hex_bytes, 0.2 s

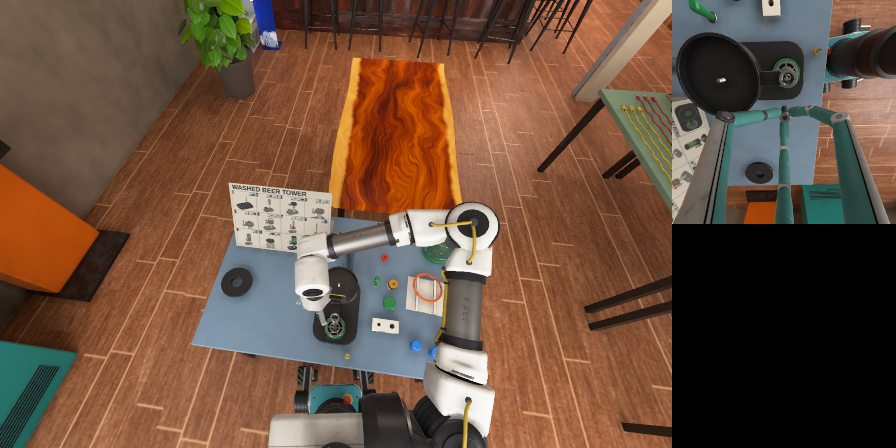R -57 892 230, 0 100 0, -63 0 -78, 12, tips 0 -11 199, 11 7 199, -11 7 199. Base. Camera 1114, 0 85 53, 100 0 0

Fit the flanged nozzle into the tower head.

8E87A377C800800800FFF800800800800800800800800800800800800
